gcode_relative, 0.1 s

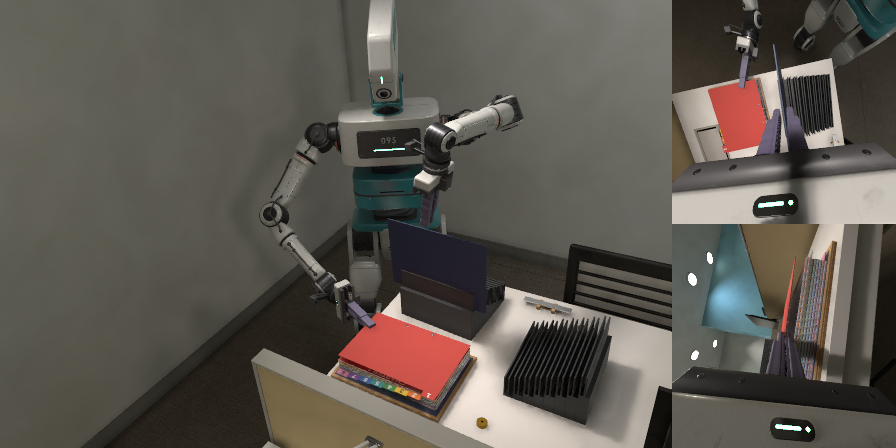R 586 -65 812, 80 60 -1, 1 -2 -100, 0. L 505 108 1115, -15 -15 -98, -84 54 5, 11. Base. Camera 1846 84 1891, -86 -14 -50, -11 99 -11

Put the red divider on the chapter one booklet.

T1 G91 G1 X0.0 Y-0.1 Z0.0 A-0.3 B-0.4 C0.3 S0.1
